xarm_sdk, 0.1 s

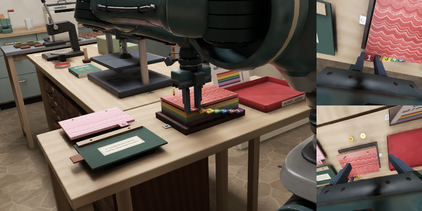R 505 -186 207, 1 -1 -100, -15 -99 0, 110. L 376 -3 82, 0 0 -100, -16 -99 0, 26. Base. Camera -252 615 423, 74 -58 -35, -64 -77 -8
right.set_servo_cartesian([504.5, -186.3, 207.1, 179.8, -0.8, -8.5])
right.set_gripper_position(848)
left.set_servo_cartesian([376.1, -3.0, 81.7, -179.8, 0.1, -9.2])
left.set_gripper_position(203)
base.move(0.0, 0.0, 0.0)

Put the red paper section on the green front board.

right.set_servo_cartesian([504.4, -186.3, 207.2, 179.8, -0.8, -8.5])
left.set_servo_cartesian([376.7, -3.7, 87.7, -180.1, -0.2, -9.3])
left.set_gripper_position(2)
base.move(-0.1, 0.2, 0.0)
